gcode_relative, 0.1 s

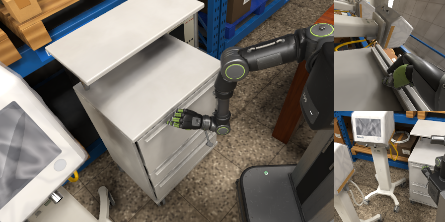R 547 -151 761, 88 -38 -28, 43 44 79, 7, tips 17 34 114, 19 64 112, 6 50 71, -12 46 63, -26 44 58. Camera 466 488 1638, 9 -62 -78, -99 -1 -10

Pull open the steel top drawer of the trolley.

G91 G1 X0.0 Y0.0 Z0.0 A0.0 B0.0 C0.0 S0.0
M100 (thumb) -0.3 2.1 0.1
